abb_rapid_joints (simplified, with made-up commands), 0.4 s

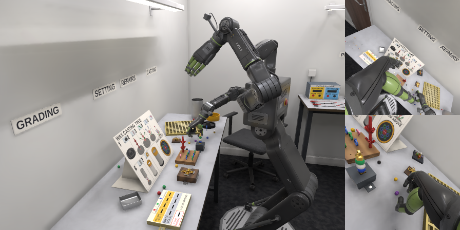R joints 71 15 -94 96 50 -50 50, 430 114 25, -12 12 -98, 72 70 0, 18, tips 17 23 106, 17 70 107, 7 43 75, -10 40 66, -21 39 60. L joints 55 129 3 104 125 -98 107, 230 410 558, 61 -51 -62, -29 -86 42, 96, tips 15 12 123, 21 -106 124, 4 -106 125, -13 -107 122, -28 -104 102. Torso joints 449. Base. Camera -387 1381 697, 59 -74 -32, -79 -61 -3
T_ROB_R: MoveAbsJ [70.8,14.8,-93.7,96.1,50.0,-50.2,50.5], v10, fine, tool0;
T_ROB_R: g_MoveTo 18.4;
T_ROB_R: Set_thumb [17.1,23.5,106.2];
T_ROB_R: Set_index [17.3,70.4,107.3];
T_ROB_R: Set_middle [6.6,43.4,74.6];
T_ROB_R: Set_ring [-9.7,40.0,65.8];
T_ROB_R: Set_little [-21.1,39.4,60.0];
T_ROB_L: MoveAbsJ [55.1,128.7,3.3,104.3,125.0,-98.2,106.6], v10, fine, tool0;
T_ROB_L: g_MoveTo 96.0;
T_ROB_L: Set_thumb [15.0,12.0,123.1];
T_ROB_L: Set_index [21.1,-105.6,124.2];
T_ROB_L: Set_middle [4.0,-106.2,125.3];
T_ROB_L: Set_ring [-12.6,-106.9,121.5];
T_ROB_L: Set_little [-28.1,-104.4,102.2];
Set_torso [449.2];
Set_base [0.0,0.0,0.0];

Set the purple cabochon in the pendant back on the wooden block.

T_ROB_R: MoveAbsJ [68.8,13.8,-94.3,95.3,47.4,-49.7,51.6], v50, fine, tool0;
T_ROB_R: g_MoveTo 18.6;
T_ROB_R: Set_thumb [17.3,23.4,106.5];
T_ROB_R: Set_index [17.1,70.6,107.4];
T_ROB_R: Set_middle [6.6,43.5,74.7];
T_ROB_R: Set_ring [-9.8,40.1,65.0];
T_ROB_R: Set_little [-21.0,39.1,59.3];
